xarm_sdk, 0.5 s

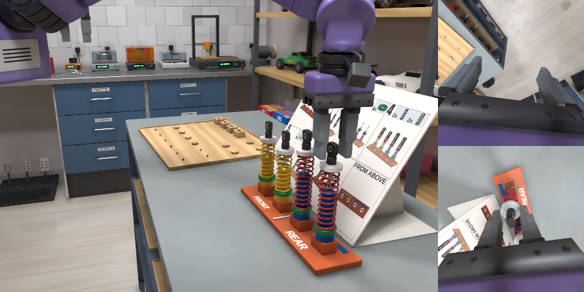R 132 -824 1018, 0 0 -100, -65 76 0, 32. L 490 165 1153, 0 0 -100, 0 100 0, 94. Base. Camera -474 -966 1220, 82 48 -31, 50 -86 0
right.set_servo_cartesian([132.0, -824.2, 1018.1, -179.9, 0.2, -139.8])
right.set_gripper_position(290)
left.set_servo_cartesian([489.7, 165.4, 1153.2, 180.0, 0.0, 180.0])
left.set_gripper_position(850)
base.move(0.0, 0.0, 0.0)

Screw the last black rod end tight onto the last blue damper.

right.set_servo_cartesian([132.1, -824.5, 1018.7, -180.0, 0.2, -132.1])
right.set_gripper_position(1)
left.set_servo_cartesian([489.8, 165.6, 1153.2, 180.0, 0.0, 180.0])
base.move(-0.2, 0.1, 0.0)
